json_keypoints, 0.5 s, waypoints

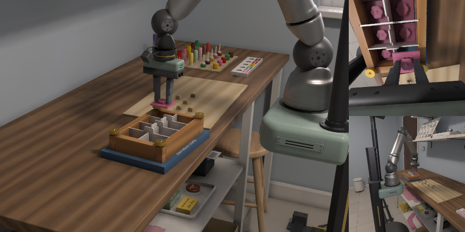R 422 228 118, 0 -1 -100, 100 -8 0, 27. Base. Camera -174 1616 639, 35 -87 -36, -92 -39 4
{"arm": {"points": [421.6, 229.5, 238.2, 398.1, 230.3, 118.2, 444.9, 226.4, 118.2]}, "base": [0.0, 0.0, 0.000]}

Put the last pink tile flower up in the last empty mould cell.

{"arm": {"points": [421.4, 229.1, 228.1, 411.4, 229.0, 108.1, 431.3, 227.4, 108.1]}, "base": [0.0, -0.4, 0.000]}
